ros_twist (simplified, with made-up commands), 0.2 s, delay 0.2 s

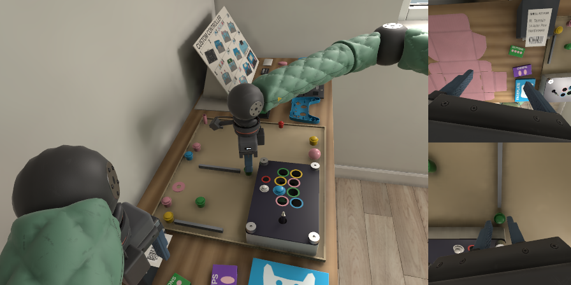R 802 -62 851, 0 0 -100, 50 -87 0, 32. L 742 394 1043, 0 0 -100, 0 -100 0, 110. Base. Camera 514 461 1447, 46 -61 -65, -84 -52 -11

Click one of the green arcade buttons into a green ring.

right_twist: {linear: {x: 0.001, y: 0.000, z: -0.015}, angular: {x: 0.00, y: 0.00, z: 0.00}}
right_gripper: {position: 0.032}
left_twist: {linear: {x: 0.000, y: 0.000, z: 0.000}, angular: {x: 0.00, y: 0.00, z: 0.00}}
left_gripper: {position: 0.110}
cmd_vel: {linear: {x: 0.000, y: 0.000}, angular: {z: 0.00}}
